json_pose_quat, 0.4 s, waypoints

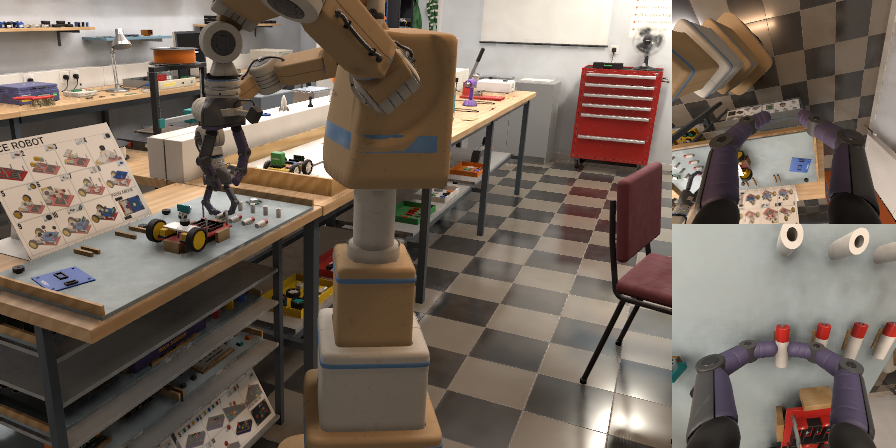R 399 -363 15, -12 7 -99, -85 50 14, 9, tips 0 -15 129, 0 11 130. L 308 308 301, 0 -1 -100, 63 78 0, 31, tips 0 24 146, 0 -23 147. Base. Camera 181 1412 588, -6 -95 -32, -100 6 2
{"right": {"position": [0.399, -0.363, 0.015], "rotation": [0.035, 0.496, -0.865, -0.063], "gripper": 0.009, "thumb": [0.000, -0.015, 0.129], "index": [0.000, 0.011, 0.130]}, "left": {"position": [0.308, 0.308, 0.301], "rotation": [0.001, 0.332, 0.943, -0.002], "gripper": 0.031, "thumb": [0.000, 0.024, 0.146], "index": [0.000, -0.023, 0.147]}, "base": [0.000, 0.000, 0.000]}

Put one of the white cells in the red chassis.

{"right": {"position": [0.403, -0.355, 0.075], "gripper": 0.000, "thumb": [0.000, -0.011, 0.128], "index": [0.000, 0.003, 0.126]}, "left": {"rotation": [0.002, 0.331, 0.943, -0.003], "index": [0.000, -0.024, 0.147]}, "base": [0.000, 0.000, -0.001]}
